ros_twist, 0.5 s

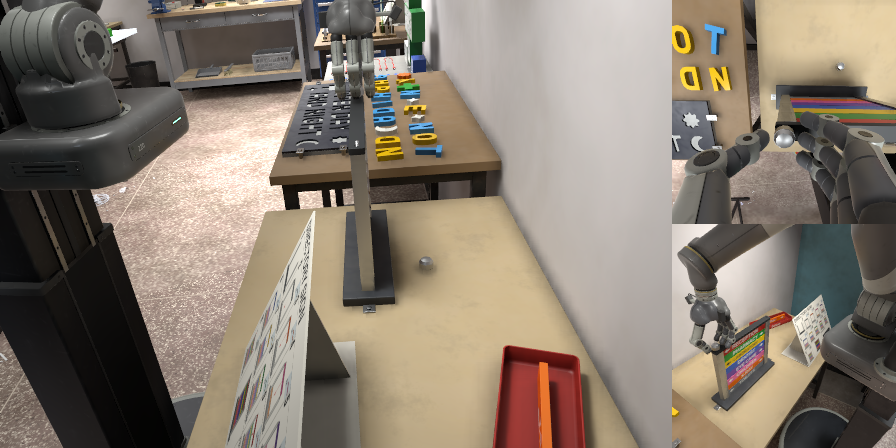R 436 396 342, 0 0 -100, 9 -100 0, 38, tips 0 -32 176, 30 29 178, 0 29 178, -30 29 178. Base. Camera 607 -716 623, -19 86 -48, 98 17 -9

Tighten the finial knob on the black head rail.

twist: {linear: {x: 0.002, y: 0.000, z: 0.003}, angular: {x: -0.01, y: 0.00, z: 2.11}}
gripper: {position: 0.038}
thumb: {thumb_x: 0.000, thumb_y: 0.000, thumb_z: 0.000}
index: {index_x: 0.000, index_y: 0.000, index_z: 0.000}
middle: {middle_x: 0.000, middle_y: 0.000, middle_z: 0.000}
ring: {ring_x: 0.000, ring_y: 0.000, ring_z: 0.000}
cmd_vel: {linear: {x: 0.000, y: 0.000}, angular: {z: 0.000}}
